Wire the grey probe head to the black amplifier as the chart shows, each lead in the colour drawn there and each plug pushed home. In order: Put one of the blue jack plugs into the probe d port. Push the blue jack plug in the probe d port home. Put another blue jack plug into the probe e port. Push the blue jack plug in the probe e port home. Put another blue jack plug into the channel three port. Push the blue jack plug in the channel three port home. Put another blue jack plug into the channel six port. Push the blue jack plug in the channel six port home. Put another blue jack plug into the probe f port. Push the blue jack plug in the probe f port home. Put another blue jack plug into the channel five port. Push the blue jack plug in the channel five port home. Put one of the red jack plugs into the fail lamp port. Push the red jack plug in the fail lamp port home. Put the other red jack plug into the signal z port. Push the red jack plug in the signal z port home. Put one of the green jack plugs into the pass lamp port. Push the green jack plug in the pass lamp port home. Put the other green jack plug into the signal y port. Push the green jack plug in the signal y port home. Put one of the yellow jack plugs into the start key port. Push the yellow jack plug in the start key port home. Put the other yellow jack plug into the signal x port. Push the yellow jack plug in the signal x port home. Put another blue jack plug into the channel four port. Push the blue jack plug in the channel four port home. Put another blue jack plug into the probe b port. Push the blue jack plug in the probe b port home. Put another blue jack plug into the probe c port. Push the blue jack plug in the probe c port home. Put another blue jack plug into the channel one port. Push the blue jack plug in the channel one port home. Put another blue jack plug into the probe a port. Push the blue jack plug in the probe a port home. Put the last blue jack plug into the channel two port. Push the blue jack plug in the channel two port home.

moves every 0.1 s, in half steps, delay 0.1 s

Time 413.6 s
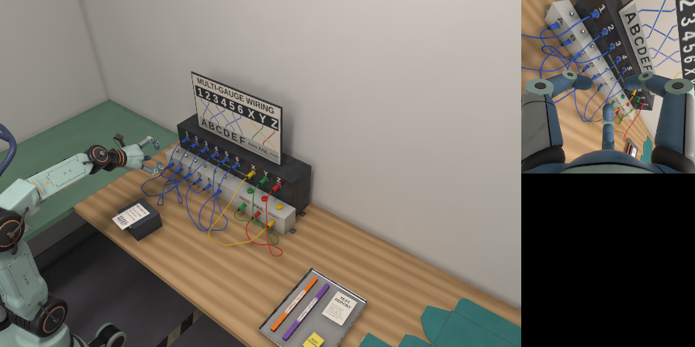C540 R402728549554550568583457466049t500467633i528516633m472516633e335684426

hold
hold
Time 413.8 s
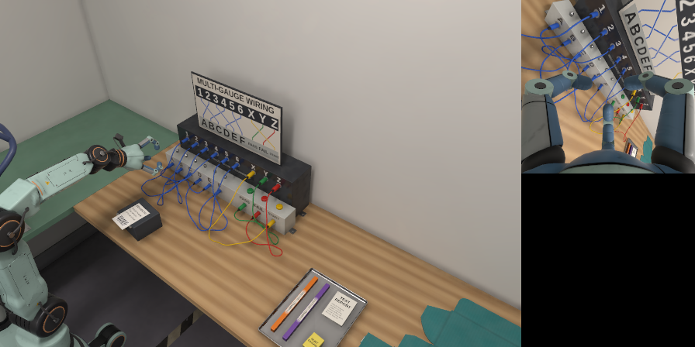C540 R402728549554550568583457466049t500467633i528516633m472516633e335684426

done
